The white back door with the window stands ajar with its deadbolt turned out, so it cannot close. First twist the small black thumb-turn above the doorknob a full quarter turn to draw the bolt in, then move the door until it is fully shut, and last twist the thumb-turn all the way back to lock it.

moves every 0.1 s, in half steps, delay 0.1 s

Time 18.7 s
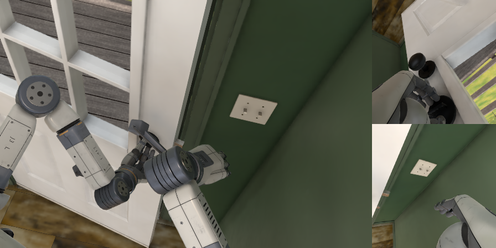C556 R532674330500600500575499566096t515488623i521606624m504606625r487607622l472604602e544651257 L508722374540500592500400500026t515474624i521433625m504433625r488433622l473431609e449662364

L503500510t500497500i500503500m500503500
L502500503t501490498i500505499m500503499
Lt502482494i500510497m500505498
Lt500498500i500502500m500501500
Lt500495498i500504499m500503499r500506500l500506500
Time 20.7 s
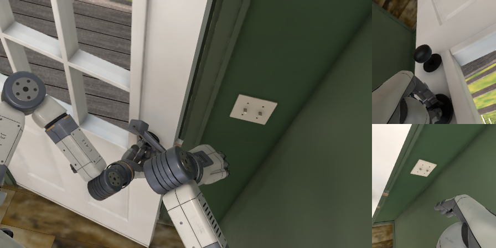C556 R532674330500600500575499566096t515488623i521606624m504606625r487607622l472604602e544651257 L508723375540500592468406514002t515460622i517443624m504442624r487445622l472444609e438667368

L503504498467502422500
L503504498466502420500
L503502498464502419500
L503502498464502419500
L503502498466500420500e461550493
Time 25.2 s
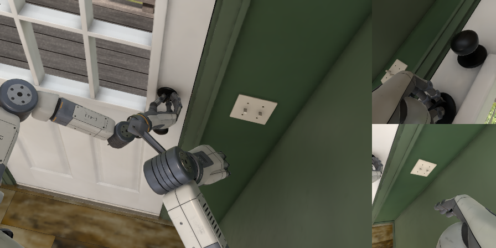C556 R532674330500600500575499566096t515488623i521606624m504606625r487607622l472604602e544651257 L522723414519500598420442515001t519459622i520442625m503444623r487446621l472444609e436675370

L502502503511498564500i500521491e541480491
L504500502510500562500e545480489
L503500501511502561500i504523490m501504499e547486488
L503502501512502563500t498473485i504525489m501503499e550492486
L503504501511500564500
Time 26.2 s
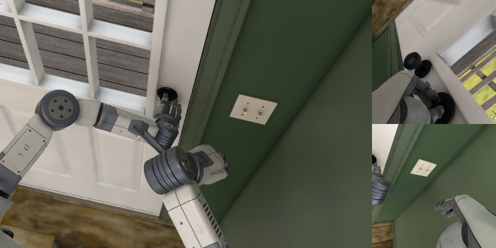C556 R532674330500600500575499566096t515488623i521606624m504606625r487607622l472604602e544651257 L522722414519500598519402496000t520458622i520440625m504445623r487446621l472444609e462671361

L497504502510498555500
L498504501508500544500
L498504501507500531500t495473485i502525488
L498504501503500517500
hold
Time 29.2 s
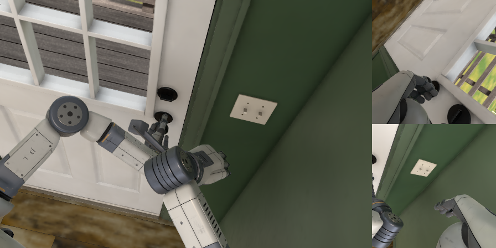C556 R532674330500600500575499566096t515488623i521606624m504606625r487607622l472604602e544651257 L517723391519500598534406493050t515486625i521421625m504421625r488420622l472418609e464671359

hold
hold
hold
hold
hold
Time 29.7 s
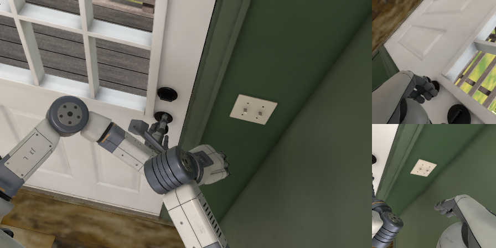C556 R532674330500600500575499566096t515488623i521606624m504606625r487607622l472604602e544651257 L517723391519500598534406493050t515486625i521421625m504421625r488420622l472418609e464671359

hold
hold
hold
hold
hold
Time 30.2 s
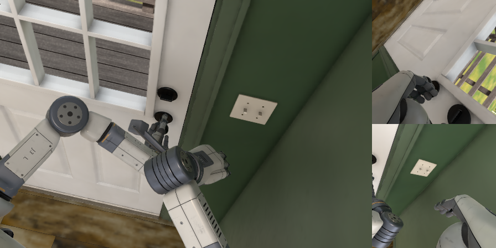C556 R532674330500600500575499566096t515488623i521606624m504606625r487607622l472604602e544651257 L517723391519500598534406493050t515486625i521421625m504421625r488420622l472418609e464671359

done
